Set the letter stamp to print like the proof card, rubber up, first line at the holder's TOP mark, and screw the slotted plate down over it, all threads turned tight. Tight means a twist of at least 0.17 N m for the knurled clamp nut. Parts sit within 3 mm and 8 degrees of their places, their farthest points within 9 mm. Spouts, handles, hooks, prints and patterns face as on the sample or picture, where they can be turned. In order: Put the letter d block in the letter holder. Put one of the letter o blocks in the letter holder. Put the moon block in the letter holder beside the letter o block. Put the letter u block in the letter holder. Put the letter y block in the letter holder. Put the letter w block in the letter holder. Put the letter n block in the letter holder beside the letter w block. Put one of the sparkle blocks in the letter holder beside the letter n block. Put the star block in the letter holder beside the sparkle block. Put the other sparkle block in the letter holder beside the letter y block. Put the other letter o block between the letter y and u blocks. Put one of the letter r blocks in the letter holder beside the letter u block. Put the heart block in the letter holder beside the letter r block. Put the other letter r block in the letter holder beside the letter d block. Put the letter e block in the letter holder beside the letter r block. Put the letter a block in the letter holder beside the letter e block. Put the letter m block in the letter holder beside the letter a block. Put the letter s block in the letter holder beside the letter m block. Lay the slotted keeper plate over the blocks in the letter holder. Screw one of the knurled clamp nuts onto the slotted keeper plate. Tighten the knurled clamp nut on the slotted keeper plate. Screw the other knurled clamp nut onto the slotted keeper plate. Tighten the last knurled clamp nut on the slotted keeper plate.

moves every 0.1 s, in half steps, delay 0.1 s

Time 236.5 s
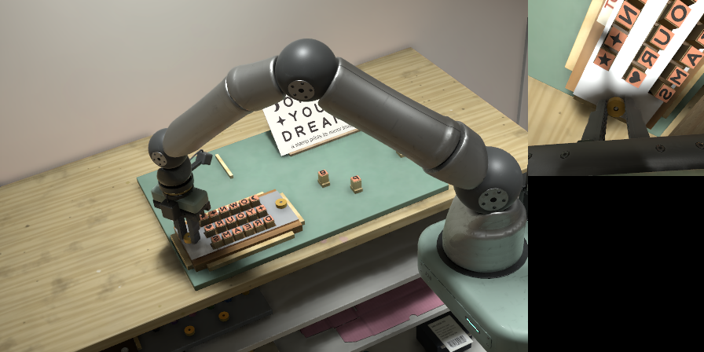C538 R431768542500600500573500432022e500658512

R498502499500610500500
R498502499500610500500
R497502501500608500500e489518462
R497502501500608500500
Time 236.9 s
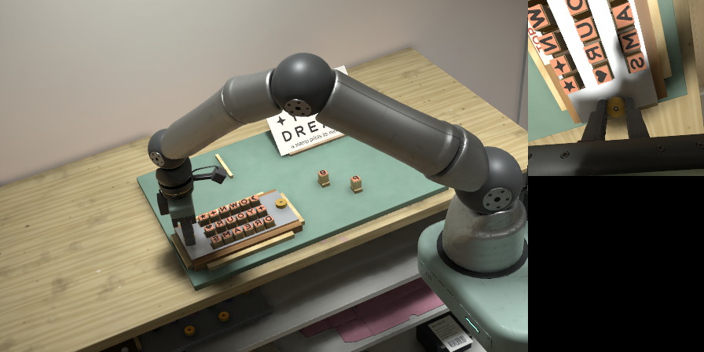C538 R431768542500600500498500400022e498661504

R499502502500610500500
R499502502500610500500
R500502500500610500500
R500502500500610500500e490524465
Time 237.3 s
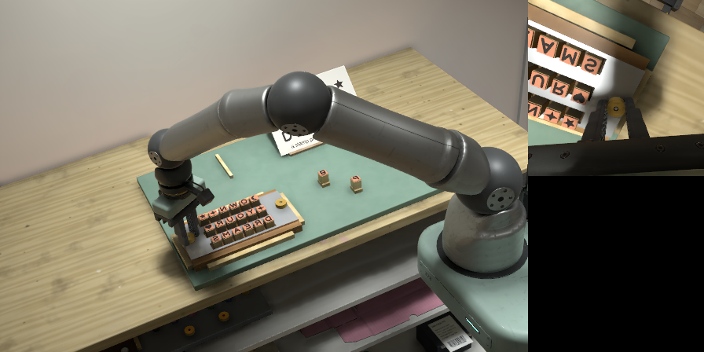C538 R431768542500600500424500435022e496665497

R500502500500608500500
R499502502500608500500
R501502503501610498500
R502502501501610498500
